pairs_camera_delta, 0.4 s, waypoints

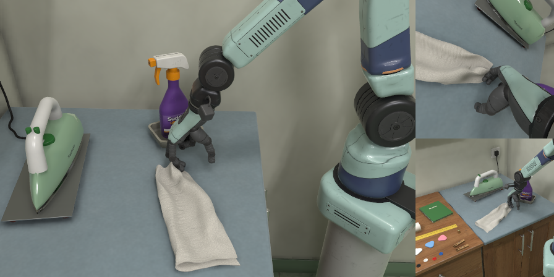R -27 54 983, 31 79 53, -95 22 22, 58, tips 15 11 124, 23 84 125, 7 83 125, -10 40 66, -21 39 59. Camera 635, 0 -82 -57

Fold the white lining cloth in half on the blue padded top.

position x=+0 y=-10 z=-10 rotation rx=+0.0 ry=+0.1 rz=-0.2 grip=+2 thumb thumb_x=+0 thumb_y=+0 thumb_z=+0 index index_x=+2 index_y=+4 index_z=+0 middle middle_x=+0 middle_y=+1 middle_z=+0 ring ring_x=+0 ring_y=+0 ring_z=+0 little little_x=+0 little_y=+0 little_z=+0
